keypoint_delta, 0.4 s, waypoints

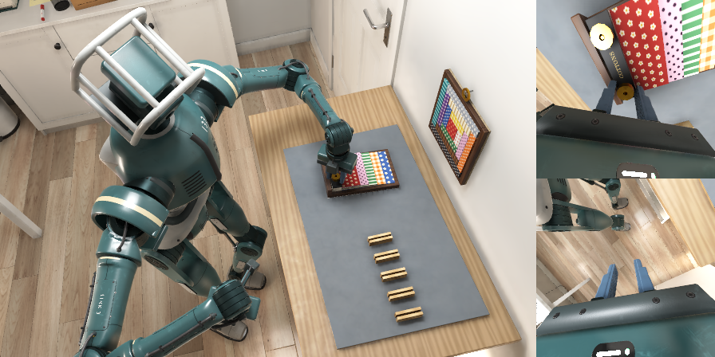R -194 1017 337, -16 96 25, 95 22 -22, 30. L 88 1161 790, -2 100 0, 89 2 -46, 33. Base. Camera 1237, -9 82 57, 99 11 0

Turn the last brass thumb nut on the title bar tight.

R501500499499499502499500502 L500499499488499515511499488 B500500500
